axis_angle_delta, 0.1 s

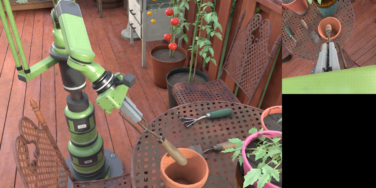R 549 -300 990, 61 20 -77, 31 -95 0, 5. Camera 828 -783 1506, -40 69 -60, 87 50 0

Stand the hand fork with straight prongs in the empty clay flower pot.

position: 2.5 0.8 -3.4; rotation: -0.32 0.94 0.10 5.1; gripper: 0.0
